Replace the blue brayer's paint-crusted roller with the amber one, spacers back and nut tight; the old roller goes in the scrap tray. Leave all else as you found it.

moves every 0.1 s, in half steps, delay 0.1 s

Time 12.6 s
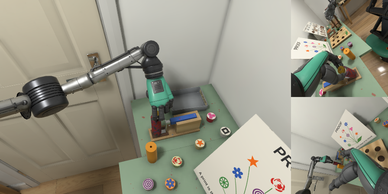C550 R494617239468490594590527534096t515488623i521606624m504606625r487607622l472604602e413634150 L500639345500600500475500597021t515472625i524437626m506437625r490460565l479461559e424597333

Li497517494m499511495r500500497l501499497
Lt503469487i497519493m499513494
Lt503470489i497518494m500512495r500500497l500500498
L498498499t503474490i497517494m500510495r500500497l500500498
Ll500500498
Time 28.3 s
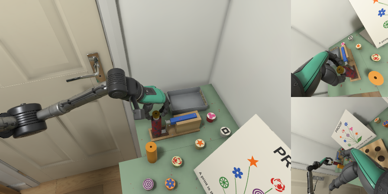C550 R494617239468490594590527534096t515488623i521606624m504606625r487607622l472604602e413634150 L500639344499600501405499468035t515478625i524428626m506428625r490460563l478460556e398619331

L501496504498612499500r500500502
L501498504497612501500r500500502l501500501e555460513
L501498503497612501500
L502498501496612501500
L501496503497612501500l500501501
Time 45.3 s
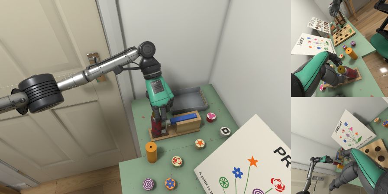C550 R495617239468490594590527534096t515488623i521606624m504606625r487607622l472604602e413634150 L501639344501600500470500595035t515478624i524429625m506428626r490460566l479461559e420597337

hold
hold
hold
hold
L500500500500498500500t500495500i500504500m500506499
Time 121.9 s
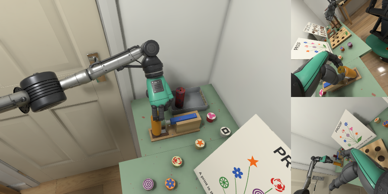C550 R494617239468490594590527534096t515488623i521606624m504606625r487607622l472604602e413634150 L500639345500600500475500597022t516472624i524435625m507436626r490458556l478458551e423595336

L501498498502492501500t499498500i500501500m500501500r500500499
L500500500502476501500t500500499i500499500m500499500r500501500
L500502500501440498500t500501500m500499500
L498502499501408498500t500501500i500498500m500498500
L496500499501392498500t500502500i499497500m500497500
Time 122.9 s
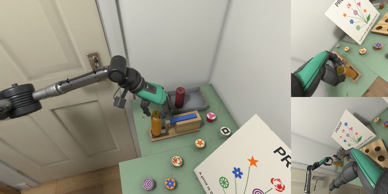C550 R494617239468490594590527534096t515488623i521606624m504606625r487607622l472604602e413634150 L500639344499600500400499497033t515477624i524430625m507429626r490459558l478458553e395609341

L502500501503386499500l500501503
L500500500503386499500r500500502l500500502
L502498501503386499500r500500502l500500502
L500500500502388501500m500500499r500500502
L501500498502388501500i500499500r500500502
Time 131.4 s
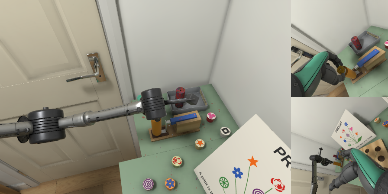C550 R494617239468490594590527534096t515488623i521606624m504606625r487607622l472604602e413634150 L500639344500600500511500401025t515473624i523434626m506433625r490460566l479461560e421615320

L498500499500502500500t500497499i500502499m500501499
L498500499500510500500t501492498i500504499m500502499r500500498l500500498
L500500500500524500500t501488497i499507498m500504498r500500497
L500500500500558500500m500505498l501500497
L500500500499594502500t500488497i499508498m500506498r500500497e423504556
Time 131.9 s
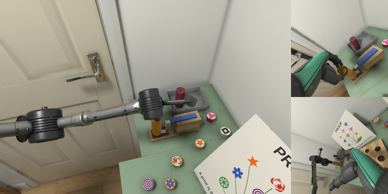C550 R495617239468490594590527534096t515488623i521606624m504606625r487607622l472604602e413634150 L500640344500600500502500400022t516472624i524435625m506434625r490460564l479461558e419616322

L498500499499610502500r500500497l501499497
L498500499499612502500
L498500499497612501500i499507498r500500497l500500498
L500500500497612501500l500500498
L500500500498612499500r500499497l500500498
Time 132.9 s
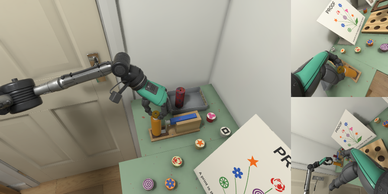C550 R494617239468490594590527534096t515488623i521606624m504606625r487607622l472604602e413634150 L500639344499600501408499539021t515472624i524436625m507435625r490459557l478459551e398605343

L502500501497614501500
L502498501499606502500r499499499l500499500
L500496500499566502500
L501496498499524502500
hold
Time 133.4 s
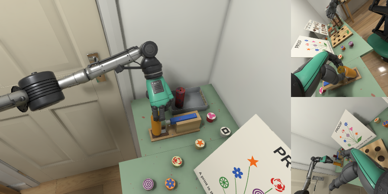C550 R495617239468490594590527534096t515488623i521606624m504606625r487607622l472604602e413634150 L501639345500600500473500596021t516472624i524436625m507435625r490458556l478458551e422595337

hold
L500498500500500500500
hold
L500498500500496500500t499494498i499503499m500502499
L500498500500488500500t499500500i500501500m500500501
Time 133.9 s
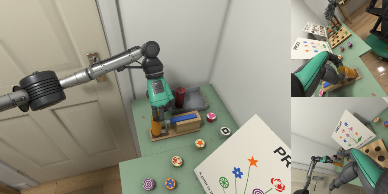C550 R494617239468490594590527534096t515488623i521606624m504606625r487607622l472604602e413634150 L501639344500600500475500597021t516472624i524436625m507435625r489458556l478458551e423594336

L500500500500462500500t500501500i500499500m500499500
L500500500501430498500t500501500i500498500m500498500
L498500499501408498500t501502500i500498500
L496500499501400498500t501503500i500497500m500497500
L497500497501400498500t500504500i500495500m500496500r500500503l501502502
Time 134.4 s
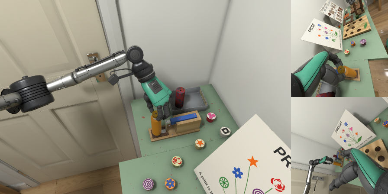C550 R494617239468490594590527534096t515488623i521606624m504606625r487607622l472604602e413634150 L501639345499600501427499568027t516475624i524433625m507433625r489458556l478458551e409602341

L499500496499400497500r500501504l500501503
L501500496499400497500t499501500r501503504l501502505
L501500496501400498500r500501505
L501500498501400498500t499500500r500500504l500500502e500528481
L501500498501398498500r500499503l500500502
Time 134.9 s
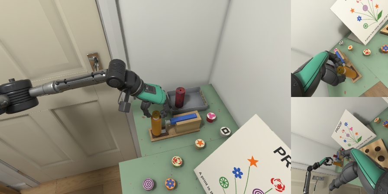C550 R494617239468490594590527534096t515488623i521606624m504606625r487607622l472604602e413634150 L500639344500600500402500483034t516478624i524429625m507429625r490460562l479461556e393606343

L500502500501398498500r500500502
L502500501502398501500r500500502l500500502
L501500498502420501500
L501500498502460501500r500500501l501500501
hold
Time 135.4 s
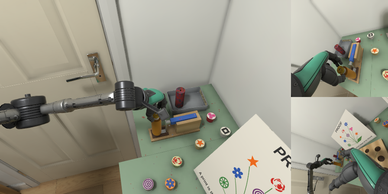C550 R495617239468490594590527534096t515488623i521606624m504606625r487607622l472604602e413634150 L500639344501600500445501416034t515478624i524429626m507429625r490459565l478460559e403614334

hold
Ll500501501
hold
Lt500497500i500503500m500502500
Lt500495500i500505500m500504500
Lt500495500i500506500m500504500
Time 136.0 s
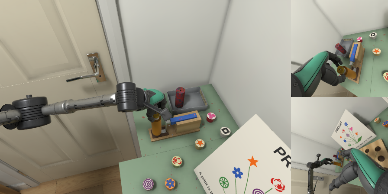C550 R494617239468490594590527534096t515488623i521606624m504606625r487607622l472604602e413634150 L500639344500600500446501416033t515477624i524429626m507430625r490460566l478461560e405615333

Lt500495500i500506500m500505500
Lt500496500i500506500m500505500
Lt499500500i500501500m499500500
Lt501487496i499506498m499505498r500500499l500499499
Lt503473490i498512495m499511495r500500497l501500497
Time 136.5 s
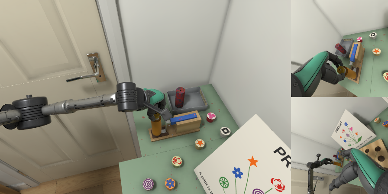C550 R494617239468490594590527534096t515488623i521606624m504606625r487607622l472604602e413634150 L500639344500600500446501416023t515473625i524436626m506434625r490460566l478461560e405615333

L500500500499502502500t504465484i497518493m499517492l501499497
L500498500500514500500t504467485r500500497
L500498500500530500500t504467485i497518493r500500497l501499498
L500498500500556500500l500500498
L500498500499578502500r500500497l500500498
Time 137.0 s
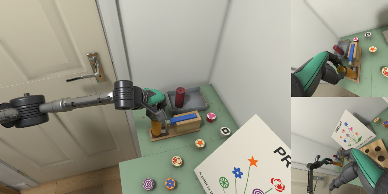C550 R494617239468490594590527534096t515488623i521606624m504606625r487607622l472604602e413634150 L500640344500600500433500425018t515469624i525437625m505435624r490459561l479460556e402614334

L499500502499590502500
L499500502497592501500r500499497l500499498
L499498502498592499500
L501498503498590499500
L502498501498580499500i496518493r500499498l500499498
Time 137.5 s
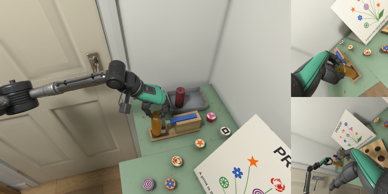C550 R494617239468490594590527534096t515488623i521606624m504606625r487607622l472604602e413634150 L500639344499600501400499498018t516469624i525437625m505436624r490459558l478459553e394607343

L502498501498570499500
L502498501498558499500
L500498500498546499500t499467485m501514494r499499499
L500498500500534500500
L501498498500524500500
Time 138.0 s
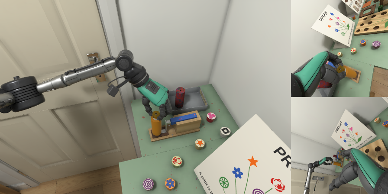C550 R495617239468490594590527534096t515488623i521606624m504606625r487607622l472604602e413634150 L500639344500600500414500551018t521469624i524436625m505437624r490458556l478458551e399604343

L499498497500512500500t495467485i496520493m500513494
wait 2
L500498500
Lt493467485
L500498500500510500500
L500498500500526500500
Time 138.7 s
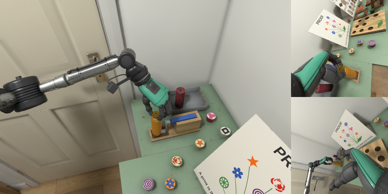C550 R494617239468490594590527534096t515488623i521606624m504606625r487607622l472604602e413634150 L500639344500600500418500557018t520469624i523436626m505437624r490457556l478458551e402604343

L500498500499532502500
L500498500500526500500t492467485
L500498500500514500500
hold
Lt491467485
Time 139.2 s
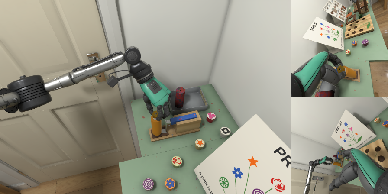C550 R494617239468490594590527534096t515488623i521606624m504606625r487607622l472604602e413634150 L500639345500600500430500571018t520469624i523436626m505437624r489457556l478458551e407602342

L501498498
hold
L501498498500506500500t490466484m501513494
L500498500500514500500
L502498501500516500500i498517493
L506500502500512500500
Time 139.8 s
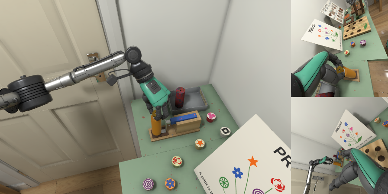C550 R494617239468490594590527534096t515488623i521606624m504606625r487607622l472604602e413634150 L500639344500600500434500575017t516469624i523439625m506435625r489457556l478458551e408602342

Lt492467484i498514494m500516493
hold
hold
L502500501500500500500
hold
hold
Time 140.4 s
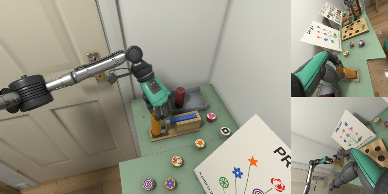C550 R494617239468490594590527534096t515488623i521606624m504606625r487607622l472604602e413634150 L500639344500600500436500577017t515470624i523440624m506435625r489457556l478458551e409601341

hold
L506500502t495479493i499508498m500510497
Lt499496499i500501499m500502499
L506502502502504501500t500501500i500499500m500499500
L506502502t499501500i500499500m500498500
Lt498501499i500498500m500497500
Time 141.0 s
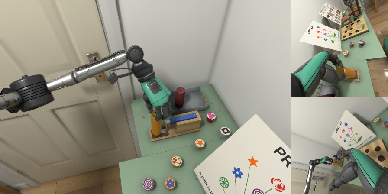C550 R494617239468490594590527534096t515488623i521606624m504606625r487607622l472604602e413634150 L500639344499600500437500578022t518473624i523438625m506435625r489457556l478458551e409601341

L502498501501500498500t497501499i500498500m500497500
Lt497506499i500492500m500493500r500501502l500501502
Lt497508500i500488500m500493500r500501504l501502503
Lt499506500r501503505l501502506
L500500500t500502500i501496500m501498500r500501506
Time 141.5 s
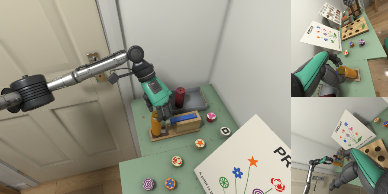C550 R494617239468490594590527534096t515488623i521606624m504606625r487607622l472604602e413634150 L501639344500600500437500578039t515481624i523427625m506427625r490459559l478460554e409601341

hold
L500500500r500499503l500500502
Lr500500502l500500502
L498500499r500500502
hold
Lr500500501
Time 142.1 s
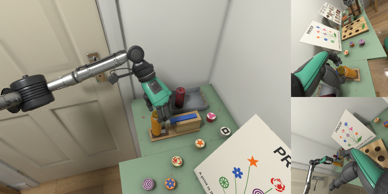C550 R494617239468490594590527534096t515488623i521606624m504606625r487607622l472604602e413634150 L500639344500600500437500578041t515481624i524426625m507426625r490460565l478461559e409601341

hold
hold
L499488502t500506501i500493501m500493501
L499478502t500509501i500490501m500490501
L500470500t500508500m500492500
L499468497497498501500
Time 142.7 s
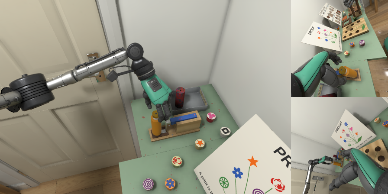C550 R494617239468490594590527534096t515488623i521606624m504606625r487607622l472604602e413634150 L500636345500600501437500578055t515488625i524418626m507418626r490460566l478461559e409601341

L499462497494492504500
L494458494490486509500
L483458483487482512500
L470464470484478516500
L460472463484478516500
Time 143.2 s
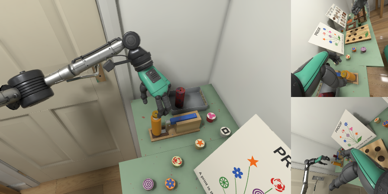C550 R495617239468490594590527534096t515488623i521606624m504606625r487607622l472604602e413634150 L497626342493599492429501570060t515490624i524416626m507416625r490460566l478461559e409598343

L457482459485480514500
L462488463487484512500
L473492474490490509500
L488496487496494505500
hold
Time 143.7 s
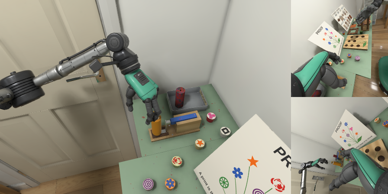C550 R494617239468490594590527534096t515488623i521606624m504606625r487607622l472604602e413634150 L488622332485597480419500559060t515490624i524416626m507416625r490460566l478461559e400601345

hold
hold
hold
hold
hold
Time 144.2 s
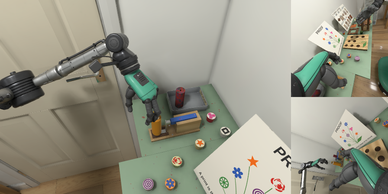C550 R494617239468490594590527534096t515488623i521606624m504606625r487607622l472604602e413634150 L488622332485597480419500559060t515490624i524416626m507416625r490460566l478461559e399601345

hold
hold
hold
hold
hold
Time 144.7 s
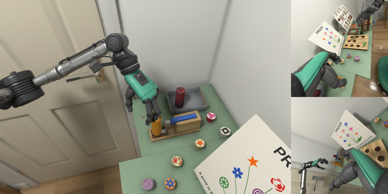C550 R494617239468490594590527534096t515488623i521606624m504606625r487607622l472604602e413634150 L488622332485597480419500559060t515490624i524416626m507416625r490460566l478461559e399601345

done
